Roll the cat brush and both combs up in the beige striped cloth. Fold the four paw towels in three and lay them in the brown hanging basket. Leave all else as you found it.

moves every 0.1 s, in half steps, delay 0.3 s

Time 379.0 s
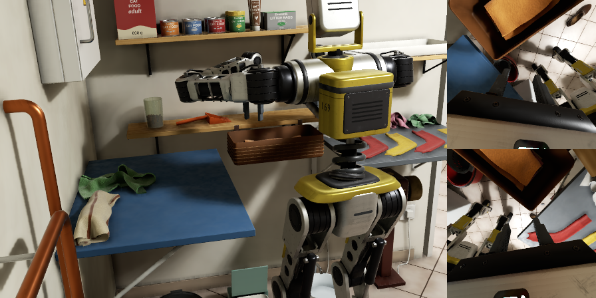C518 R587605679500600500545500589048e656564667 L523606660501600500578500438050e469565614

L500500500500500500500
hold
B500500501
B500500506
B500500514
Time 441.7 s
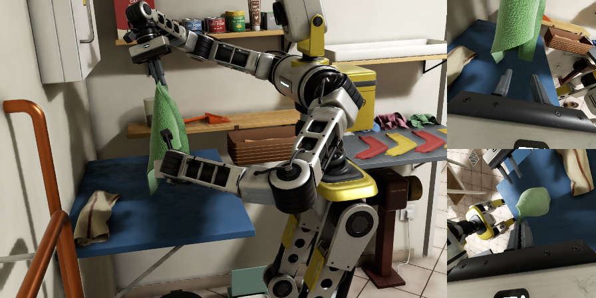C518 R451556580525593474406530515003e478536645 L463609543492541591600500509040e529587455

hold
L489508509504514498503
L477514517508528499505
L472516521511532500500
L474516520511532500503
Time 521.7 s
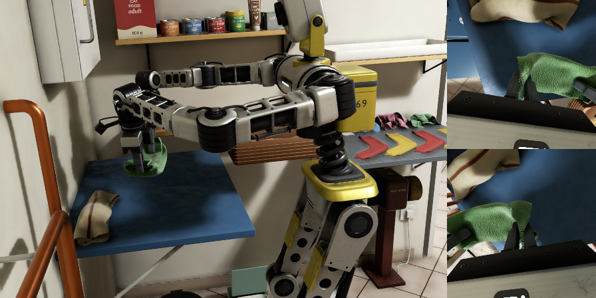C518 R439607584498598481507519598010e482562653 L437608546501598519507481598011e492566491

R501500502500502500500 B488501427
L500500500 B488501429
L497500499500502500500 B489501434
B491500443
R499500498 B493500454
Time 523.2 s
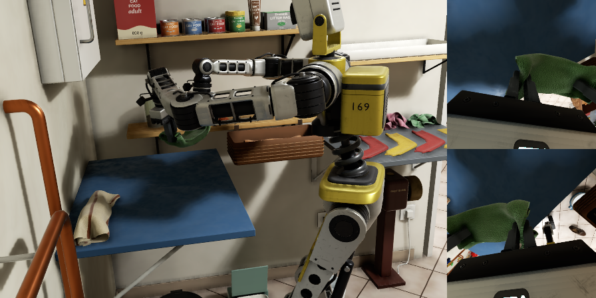C518 R474607645489598484554519582009e545562684 L453608613510598516554481582011e474566538

R501500502499502498500 B500500431
R503500501 B500500426
B500500422
B500500420
B500500420
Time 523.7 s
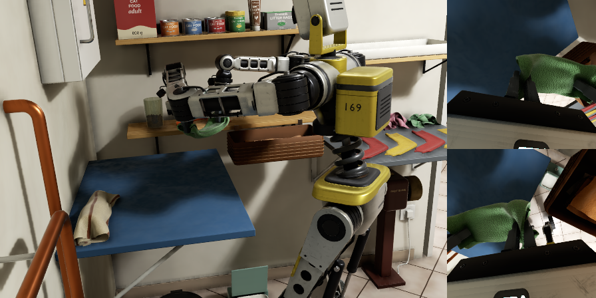C518 R493607666486598487571519568009e571562688 L466608639514598513571481568011e470566562

L500500500 B500500421
B500500423
B500500426
B500500431
B500500437
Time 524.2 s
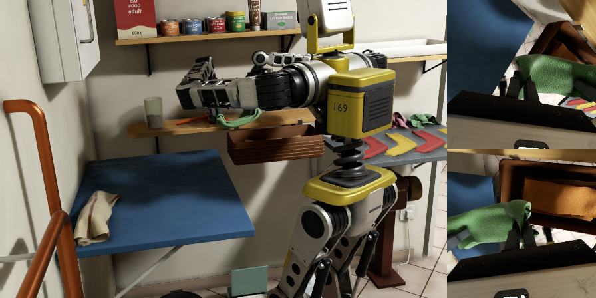C518 R526607687483598491588519544009e607562686 L492608670517598508588481544011e473566595

B500500444
B500500452
R498500501 B500500462
L497500499 B500500472
R497500499 B500500482
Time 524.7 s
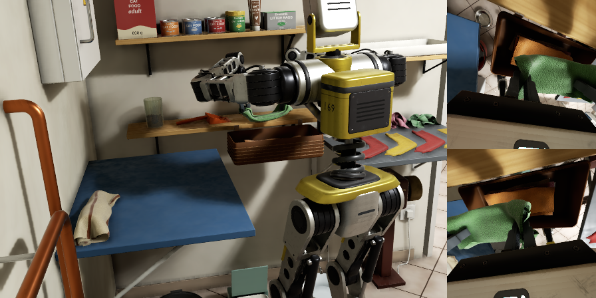C518 R559608697481598496596519519009e639562674 L522608690518598504596481519011e485566624

L497500499 B500500492
R497498499 L497500499
hold
hold
hold
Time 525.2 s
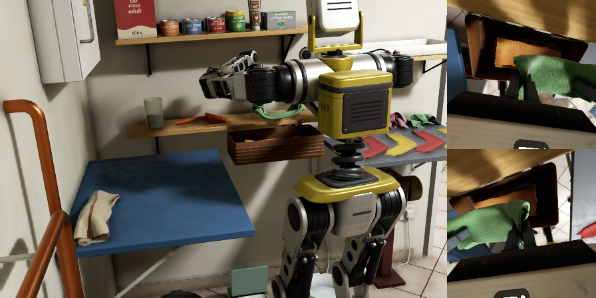C518 R569608699481598498597519511009e644562670 L531608694519598502597481512011e488566630

hold
hold
R492522501499500498500 L492522501
R484544503501498497500 L483544501501500502500
R480556504501498497500 L478554501499498503500
R483554505501498497500 L481550502499498503500
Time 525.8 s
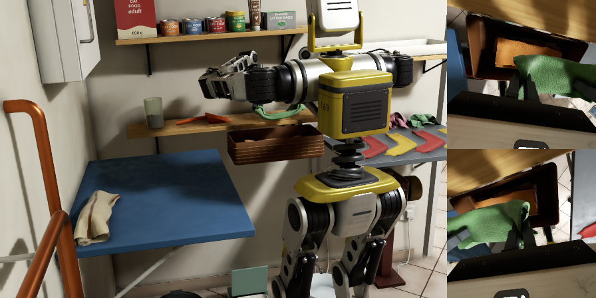C518 R568609699481598497598519512009e643563670 L531609694519598502597481512011e487567629

R491552504 L489550500500500504500
R496552502 L496552500
R500552500501502497500 L500552500
R500548500 L500550500501500502500
R500538500501500497500 L500538500
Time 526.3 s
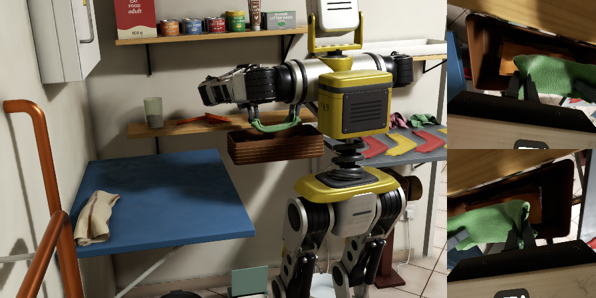C518 R564622700483599498598517514009e639568670 L527622694516599502598483514011e487572628

R500526500 L500524500499502503500
R502520499 L500518500
R502518499501502497500 L499518498499500503500
R500518500500502496500 L499520498
R500516500 L500518500501500502500
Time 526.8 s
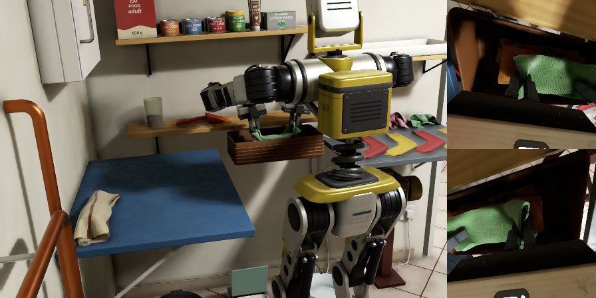C518 R564632700485599498598516514009e638573669 L527632694515599502598485513011e488577627

R501510502
R501504502e500496500 L500502500
Re501490502
hold
hold
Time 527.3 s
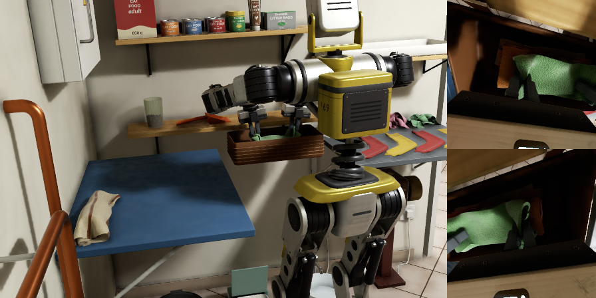C518 R564636700486599498598514514009e637575669 L527636694514599502598486514011e489579627

hold
hold
R504498500501500497510 L496500500499500503510
R507498501500500496515 L493498499500500504513
R509498500500500496500 L491496500501500506500
R507498501500500496512 L491496500500500504512
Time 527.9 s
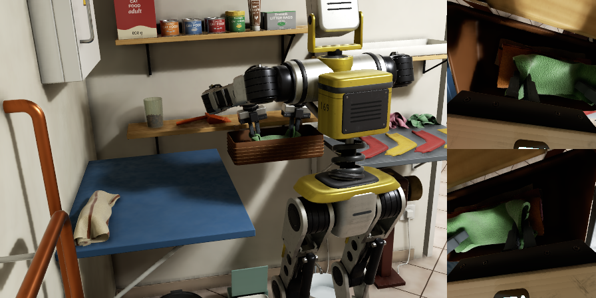C518 R564636700486599498598514514009e637574669 L527636694514599502598486514011e489579627

R509496500500500496500 L493498499498500505500
R509496500500500496512 L493498499498500505512
R509498500502500495500 L493498499500502504500
R507498501502500495511 L493496499500502504511
R507494501500500496500 L493494499e497488503
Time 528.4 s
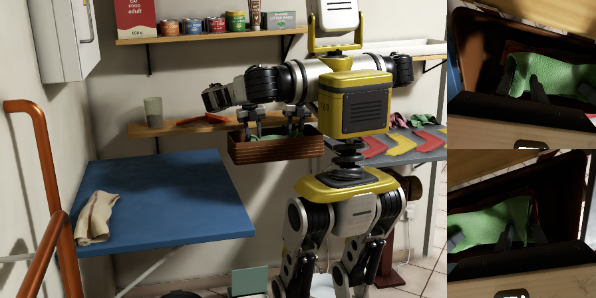C518 R567635700490600499599510514048e637573669 L524636694509600501599491514047e489578627

R507490501498500496511 L496492500499500503511
R504490500 L493490499
R504490500501500497500 L495490498499500503500
hold
hold
